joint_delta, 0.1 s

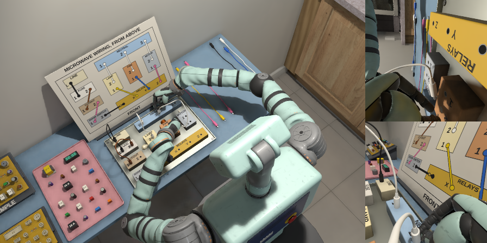R joints 74 34 -63 65 123 -50 18, 592 11 49, -35 52 -78, 82 57 1, 0, tips 8 43 99, 15 44 103, 6 38 53. L joints 39 27 -36 117 51 -74 -14, 504 19 53, 67 0 -75, -10 99 -9, 2, tips 13 -28 104, 13 -49 105, 6 -36 63. Torso joints 235. Base. Camera -102 289 1289, 42 -23 -88, -58 -81 -6

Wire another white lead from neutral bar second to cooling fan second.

R499503498506498501503503t504481505i498510502m499500506 L500500500502500498501509t500505500i500492501m500500500 B500500500
